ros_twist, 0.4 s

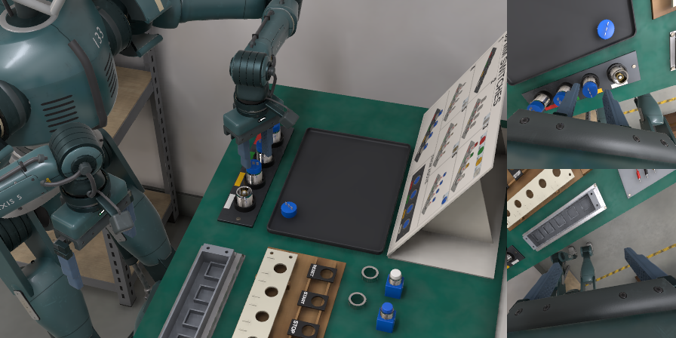R 379 -243 240, 0 0 -100, 0 -100 0, 110. L 352 196 87, 1 0 -100, -30 -95 0, 41. Base. Camera 1076 -783 1195, -44 58 -68, 82 57 -4

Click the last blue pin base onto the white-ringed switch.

right_twist: {linear: {x: 0.000, y: 0.000, z: 0.000}, angular: {x: 0.00, y: 0.00, z: 0.00}}
right_gripper: {position: 0.110}
left_twist: {linear: {x: 0.161, y: -0.056, z: -0.028}, angular: {x: 0.00, y: 0.01, z: 0.06}}
left_gripper: {position: 0.041}
cmd_vel: {linear: {x: 0.000, y: 0.000}, angular: {z: 0.000}}
